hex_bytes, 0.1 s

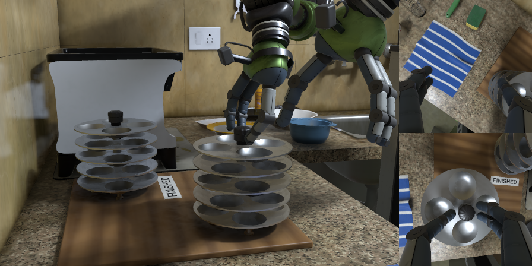R 76 156 737, -28 95 11, -33 -20 92, 37, tips 0 -26 144, 12 28 146, -12 28 147. L 163 109 551, -25 94 -23, -66 1 75, 120, tips 0 69 145, 12 -68 147, -12 -68 147. Camera 1188, 0 22 98, 100 0 0

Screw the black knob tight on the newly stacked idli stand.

7FE8018078A188E540A848008008008008008008008008008008008008008008000BF800800800800800800800800800
